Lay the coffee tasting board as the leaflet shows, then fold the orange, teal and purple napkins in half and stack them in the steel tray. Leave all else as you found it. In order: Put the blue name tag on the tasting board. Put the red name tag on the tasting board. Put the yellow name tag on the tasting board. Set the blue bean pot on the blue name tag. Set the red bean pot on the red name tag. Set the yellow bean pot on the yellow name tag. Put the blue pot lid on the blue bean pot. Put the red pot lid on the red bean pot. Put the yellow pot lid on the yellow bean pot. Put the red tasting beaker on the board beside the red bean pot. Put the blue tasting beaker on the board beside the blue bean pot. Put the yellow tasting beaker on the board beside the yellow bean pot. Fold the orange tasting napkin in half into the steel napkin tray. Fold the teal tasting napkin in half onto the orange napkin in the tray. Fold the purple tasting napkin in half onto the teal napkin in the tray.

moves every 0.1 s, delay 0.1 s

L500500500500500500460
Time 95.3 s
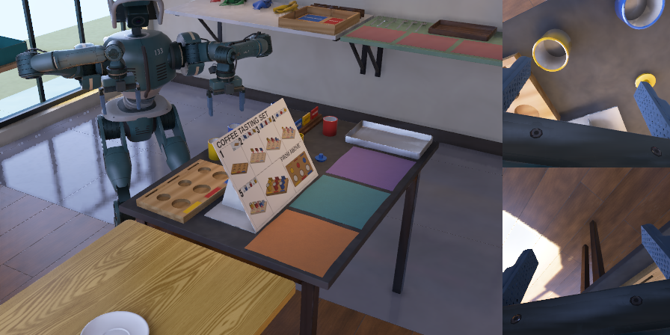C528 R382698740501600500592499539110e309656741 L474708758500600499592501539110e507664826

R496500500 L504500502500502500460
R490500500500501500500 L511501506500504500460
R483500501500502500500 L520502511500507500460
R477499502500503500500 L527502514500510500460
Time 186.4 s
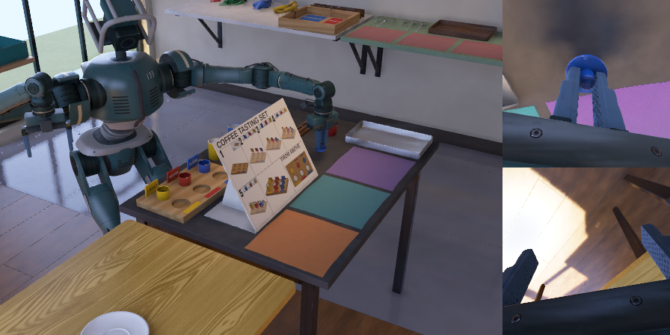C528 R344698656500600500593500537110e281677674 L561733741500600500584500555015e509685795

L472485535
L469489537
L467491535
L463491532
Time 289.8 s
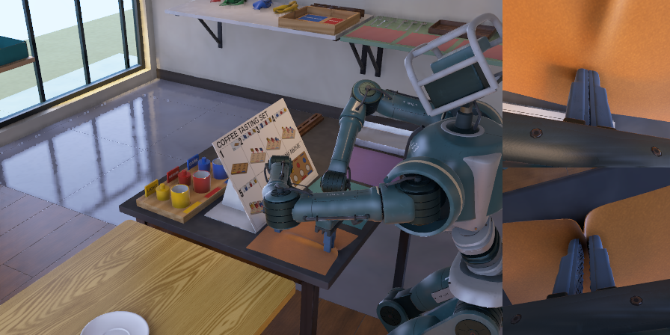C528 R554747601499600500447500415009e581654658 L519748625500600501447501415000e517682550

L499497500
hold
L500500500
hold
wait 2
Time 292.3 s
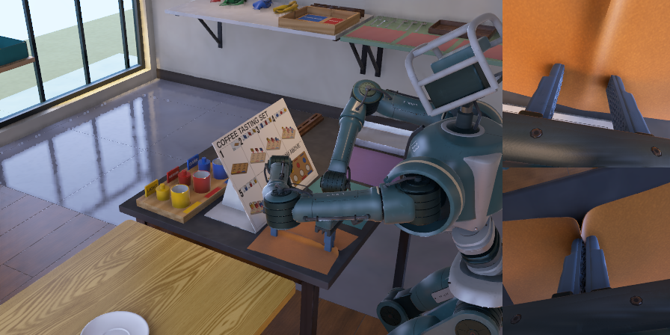C528 R554747601500600500447500415003e581654658 L520748625501600500447500415046e517682550

hold
L500505499499500500497
hold
L500505499499500500497
hold
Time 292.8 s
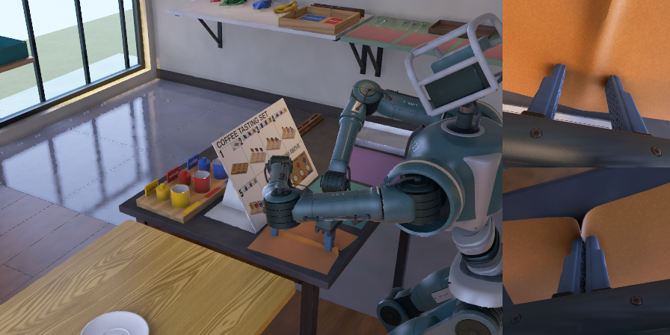C528 R554747601500600500447500415003e581654658 L520748626500600501447501415044e517682550

L500505498499500500497
hold
L499505498499500500497
hold
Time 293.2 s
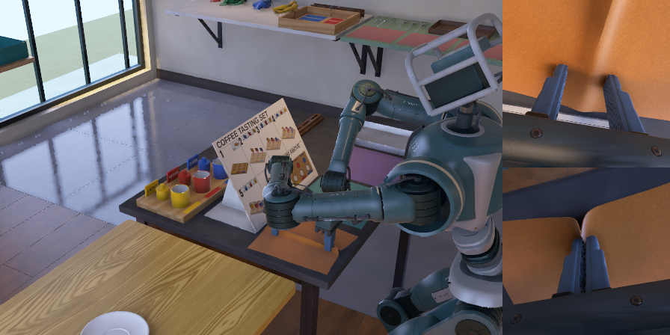C528 R554747601500600500447500415003e581654658 L520748626500600501447501415040e517682550

L499505498499500500497
hold
L500505498499499500497
hold
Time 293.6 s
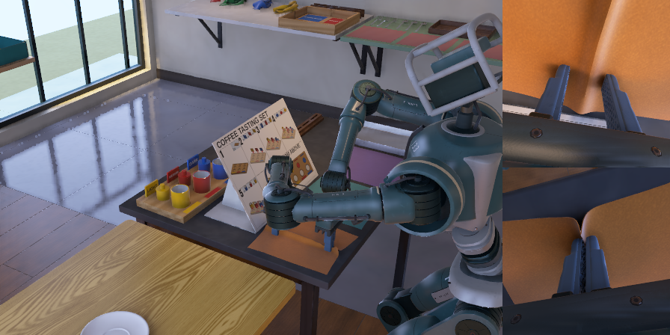C528 R554747601500600500447500415003e581654658 L520748626500600501447501415036e517682550

L499505498499500500497
hold
L499505498499500500497
hold
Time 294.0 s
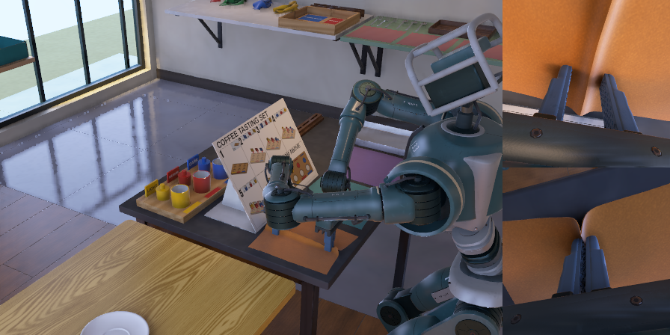C528 R554747601500600500447500415003e581654658 L520748626500600501447501415031e517682550

L499505498499500500497
hold
L499505498499500500497
hold
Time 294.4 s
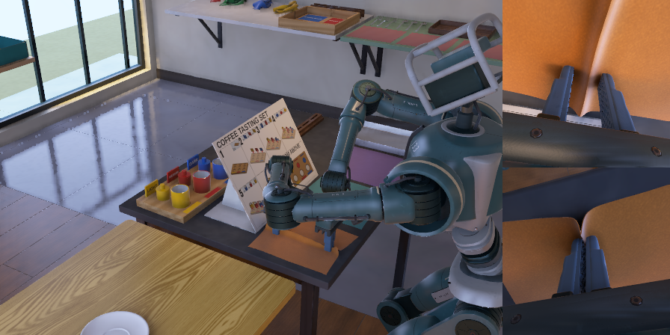C528 R554747601500600500447500415003e581654658 L520748626500600501447501415027e517682550

L499505498499500500497
hold
L500505498499499500497
hold
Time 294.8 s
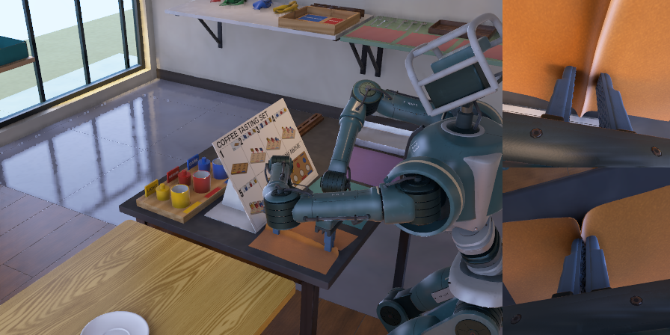C528 R554747601500600500447500415003e581654658 L520748626500600501447501415023e517682550

L499505498499500500497
hold
L499505498499500500497
hold
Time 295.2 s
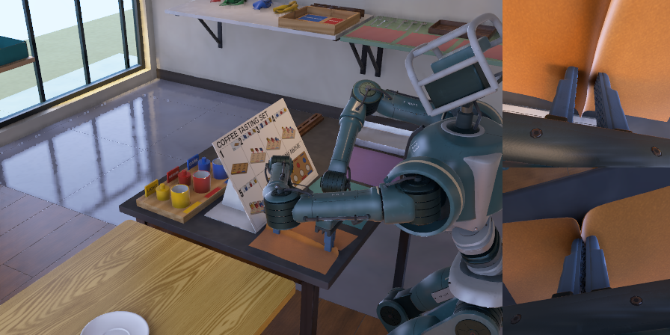C528 R554747601500600500447500415003e581654658 L520748626500600501447501415019e517682550

L499505498499500500497
hold
L499505498499500500497
hold
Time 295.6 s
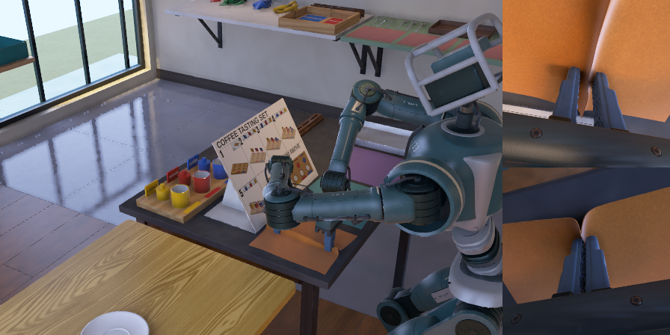C528 R554747601500600500447500415003e581654658 L520748626500600501447501415015e517682551

L499505498499500500497
hold
L499505498499499500497
hold
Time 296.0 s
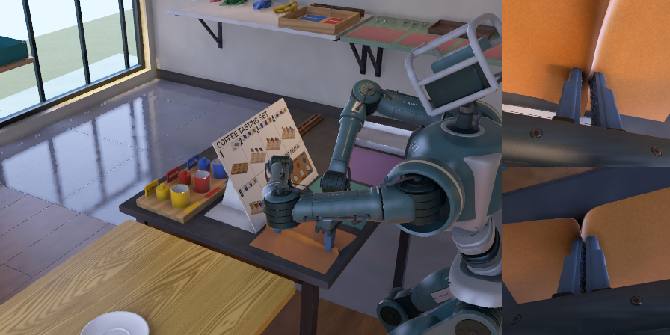C528 R554747601500600500447500415003e581654658 L520748626500600501447501415011e517682551

L499505497499500500497
hold
hold
hold
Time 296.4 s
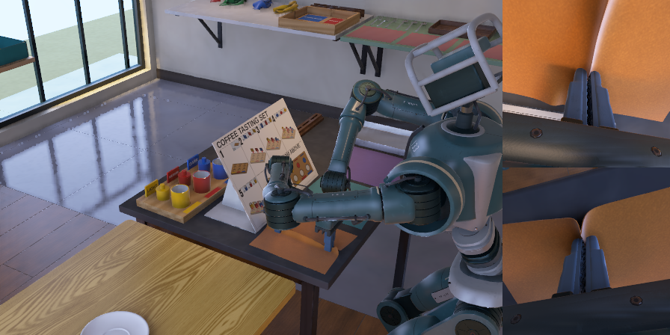C528 R554747601500600500447500415003e581654658 L520748626500600501447501415002e517682550

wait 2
R500501499 L500502499
R500498499 L500499499
R500493500500499500497 L500493499
R500488500 L500487499
R500484500 L500483500
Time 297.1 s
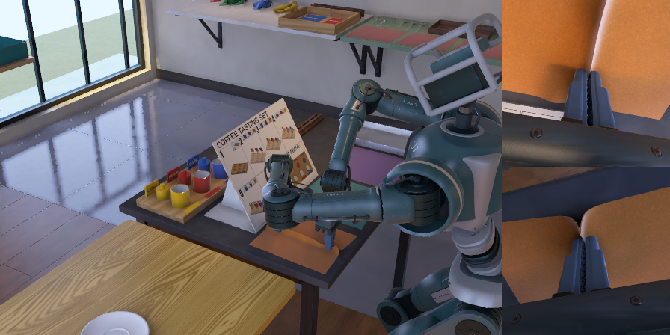C528 R554745601500600500448500415002e582654659 L520746625500600500447500415002e517682550

R500482500499500500508 L500482500
R500479500 L500479500
R500477500 L500477500e499487501
R500476499 L500476500e499486501
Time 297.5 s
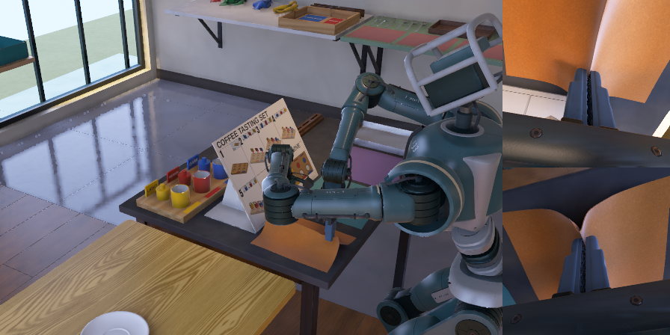C528 R554737601499600500448499415002e583649660 L520737625500600500447500415002e517678550

R500477500500500499500 L500476500e499487501
R500477500 L500476500e499488500
R500476500 L500476500
R501476500 L500476500
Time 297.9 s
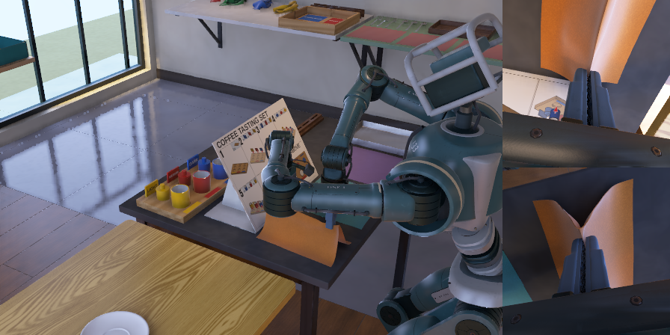C528 R554727601500600499448500415002e585644662 L520727625500600500447500415002e516673550

R500476500 L500476500499500499500
R500478500e505487499 L500478500
R500481500 L500480500
R500484499 L500483500
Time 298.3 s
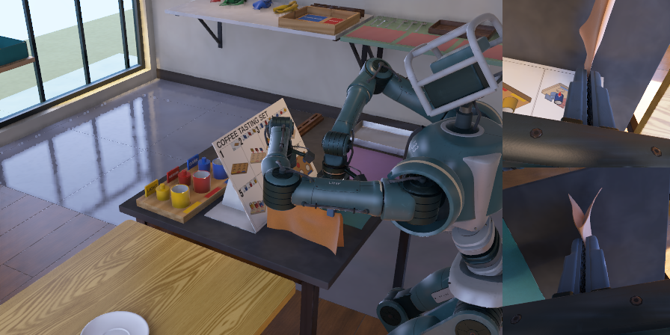C528 R554718601500600499448500415002e588639663 L520718625501600499447500415002e516668550

R500487499 L500487500
R499489500 L500490500
R499492500 L500492500
R500496500
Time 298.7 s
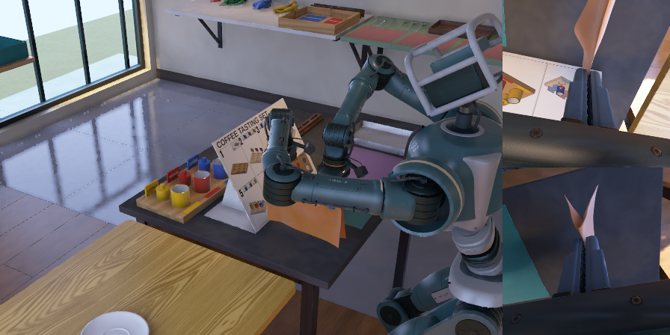C528 R554711601500600499448500415002e589636663 L520711625501600499447500415002e516665550

L500499500
hold
hold
hold
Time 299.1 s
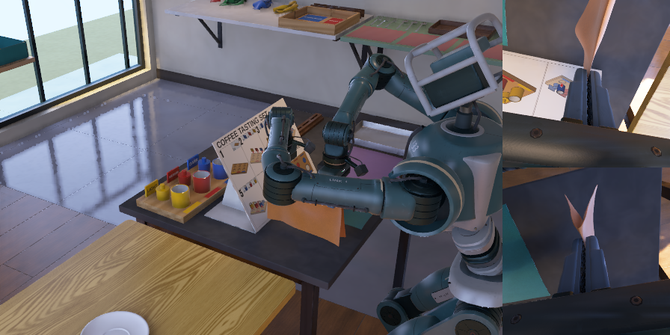C528 R554710601500600499448500415002e590636663 L520711625501600499447500415002e516665551

hold
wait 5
B500499500
B500496500
B500493500
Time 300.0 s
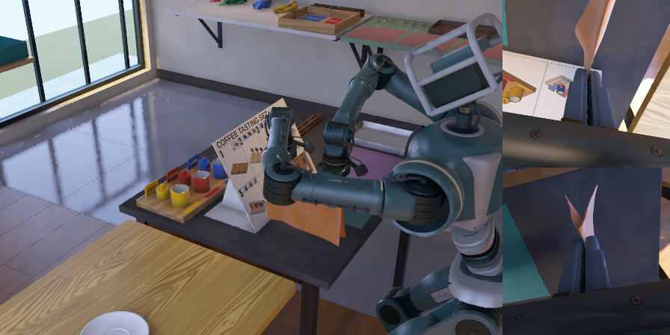C528 R554710601500600500448500415002e590636663 L520711625501600499447500415002e516665551

L500500501 B500491500
B501488500
B501485500
B501483500
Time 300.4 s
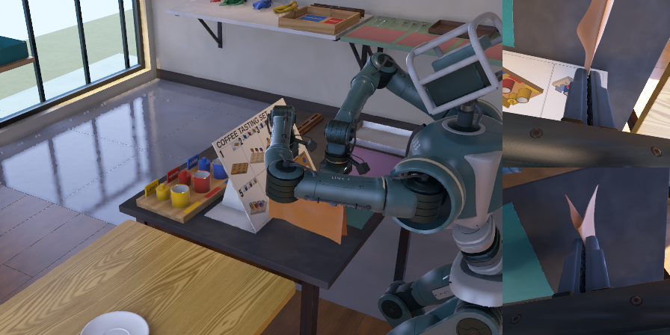C528 R556710604500600500448500415002e591636666 L522711628501600499447500415002e518665554

B501481500
B501478500
B501476500
B501473500
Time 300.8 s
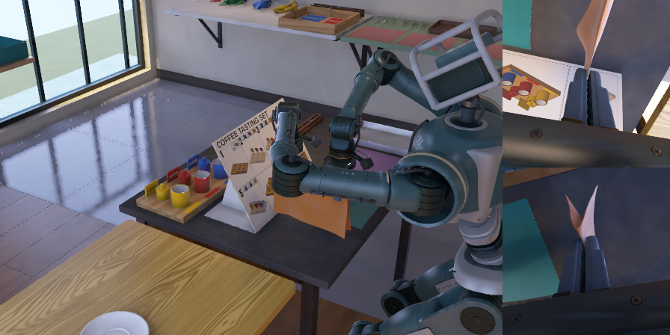C528 R559710610500600500448500415002e595636674 L525711634501600499447500415002e522665561

B501471500
B501470500
B501468500
B501466500
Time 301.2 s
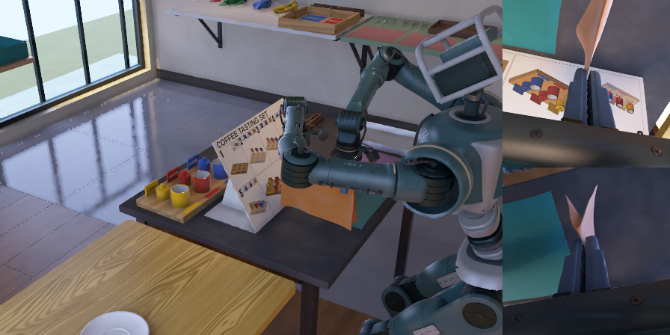C528 R565710620500600500448500415002e602636684 L531711645501600499447500415002e528665572

B501465500
B502464500
B502463500
B502461500
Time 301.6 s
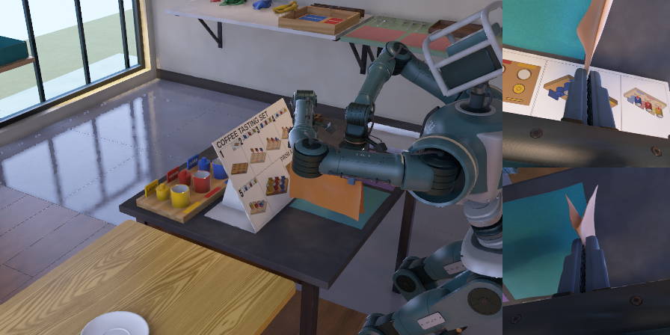C528 R574710635500600500448500415002e609636697 L539711659501600499447500415002e536665584

B501460500
B501460500
B502460500
B502460500
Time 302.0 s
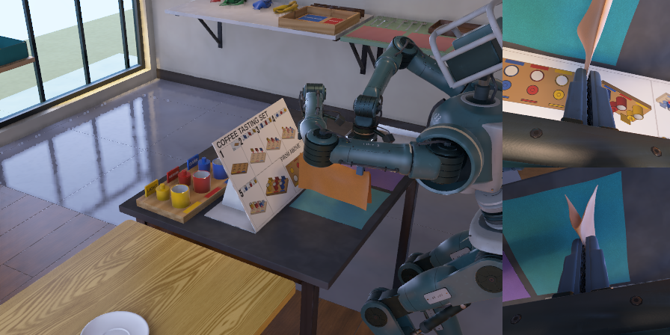C528 R582710649500600500448500415002e618636712 L548711674501600499447500415002e544665599

B502459500
B501459500
B501460500
B502461500
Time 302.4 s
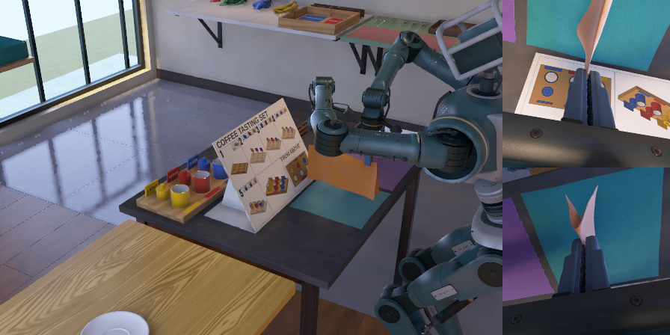C528 R591710665500600500448500415002e626636727 L556711689501600499447500415002e553665614

B502461500
B502462500
B501463500
B501464500
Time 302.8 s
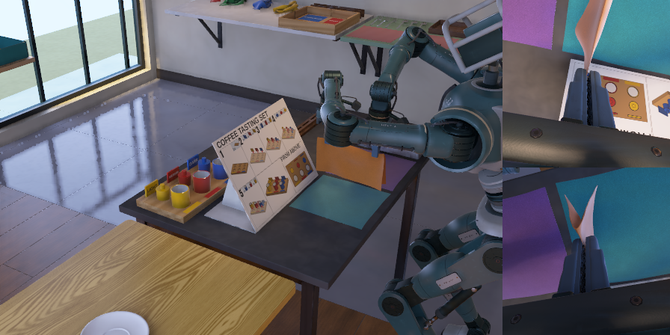C528 R599710679500600499448500415002e634636741 L565711703501600499447500415002e561665629

B501465500
B502467500
B502469500
B501471500
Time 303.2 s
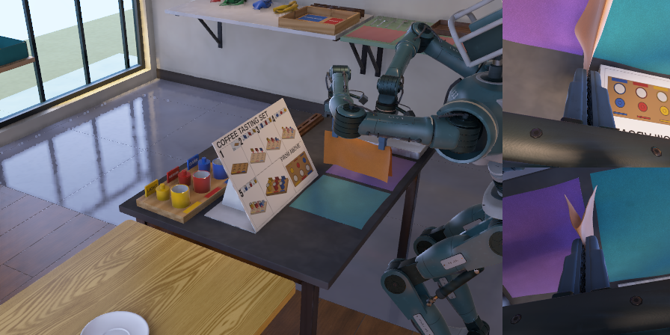C528 R606710691500600499448500415002e642636754 L571711715501600499447500415002e569665642

B501473500
B501475500
B501477500
B501479500
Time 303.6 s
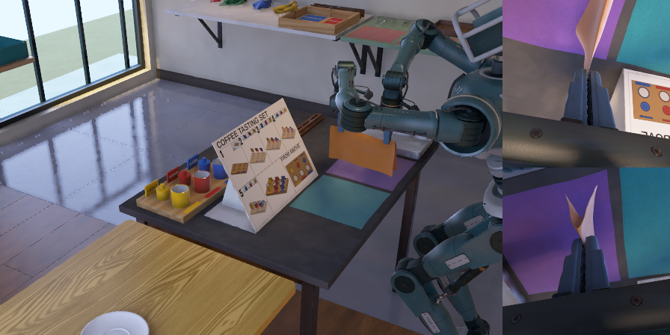C528 R612710702500600499448500415002e648636765 L578711727501600499447500415002e575665652

B501482500
B500484500
B500487500
B500490500
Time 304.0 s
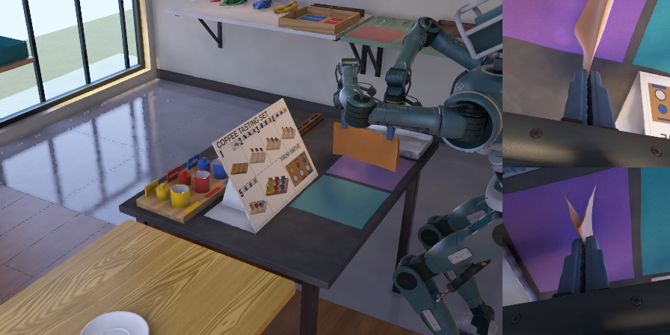C528 R616710709500600499448500415002e652636772 L582711734501600499447500415002e579665659

B501492500
B501495500
hold
B500499500
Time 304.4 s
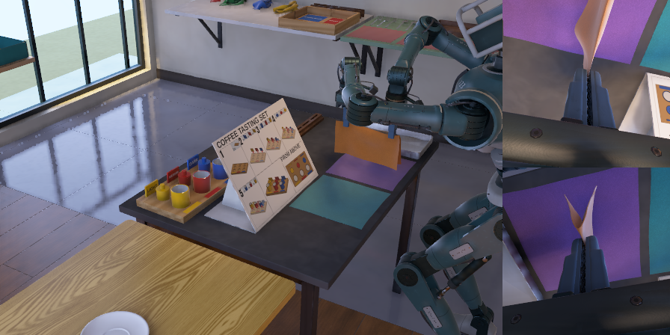C528 R618710712500600500448500415002e654636775 L584711737501600499447500415002e580665662

hold
B500498500
B500497500
B500496500
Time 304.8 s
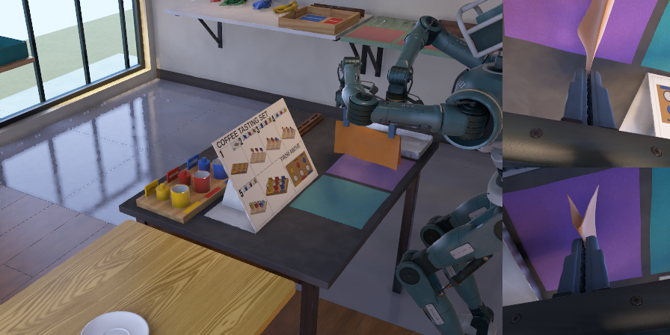C528 R618710713500600500448500415002e654636775 L584711737501600499447500415002e581665663

B500495500
B500494500
B500493500
B500492500
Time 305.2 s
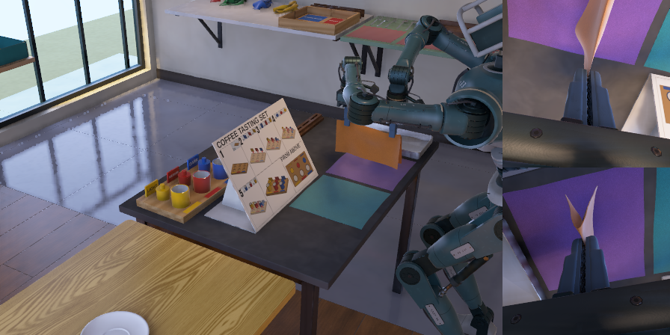C528 R619710714500600500448500415002e655636777 L585711738501600499447500415002e582665664

B500492500
B501492500
B501491500
B501490500
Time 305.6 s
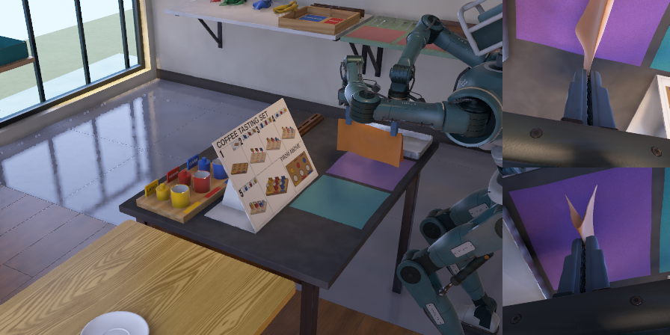C528 R621710717500600500448500415002e657636780 L587711741501600499447500415002e583665667

B500490500
B500490500
B500489500
B501489500
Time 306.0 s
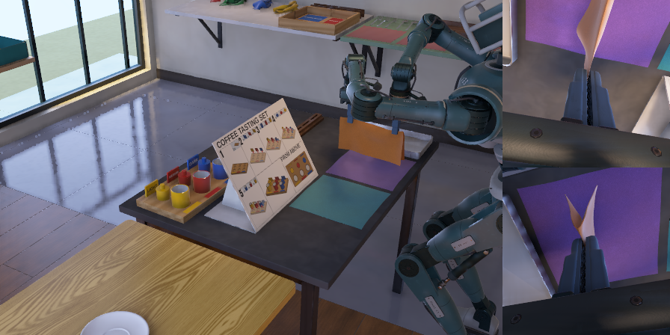C528 R623710721500600500448500415002e659636783 L589711745501600499447500415002e586665671

B501489500
B500489500
B500489500
B500490500
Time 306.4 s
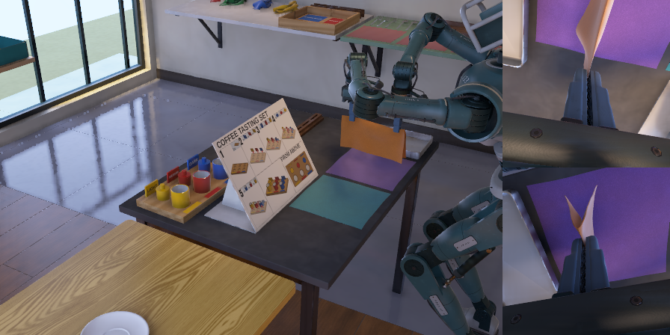C528 R625710725500600500448500415002e661636788 L591711750501600499447500415002e588665675

B501490500
B501490500
B500490500
B500490500
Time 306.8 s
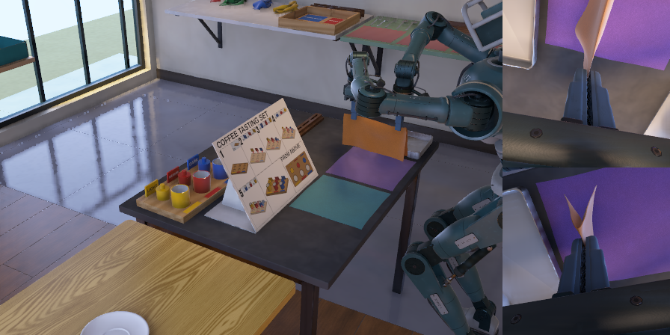C528 R628710729500600500448500415002e663636791 L593711753501600499447500415002e590665679

B500491500
B501492500
B500493500
B500494500
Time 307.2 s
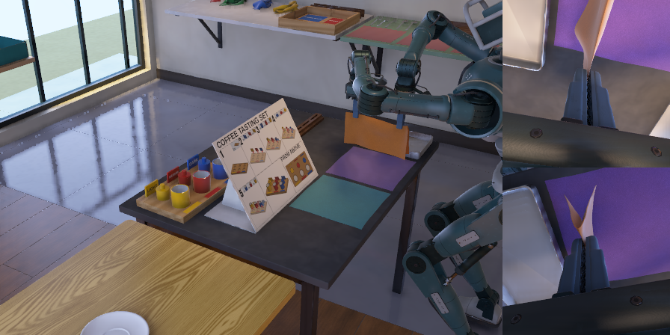C528 R630710732500600499448500415002e665636795 L595711756501600499447500415002e592665682

B500494500
B501495500
B500496500
B500497500
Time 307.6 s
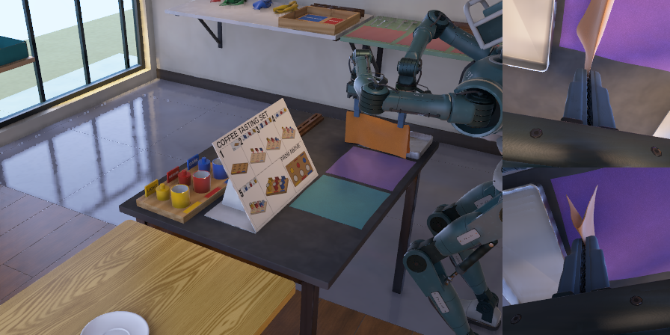C528 R631710735500600499448500415002e666636797 L597711759501600499447500415002e593665684

B500497500
hold
hold
hold
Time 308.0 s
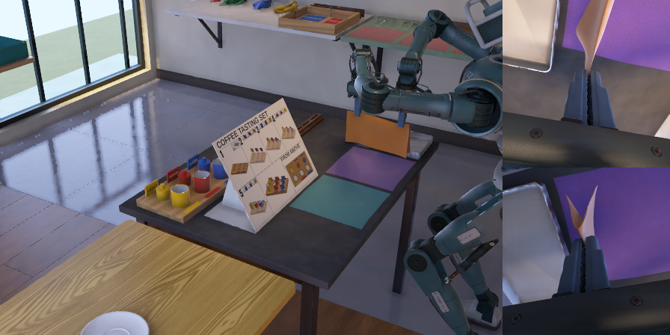C528 R632710736500600499448500415002e667636798 L597711760501600499447500415002e594665685

hold
hold
hold
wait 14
R501502502 L501502502
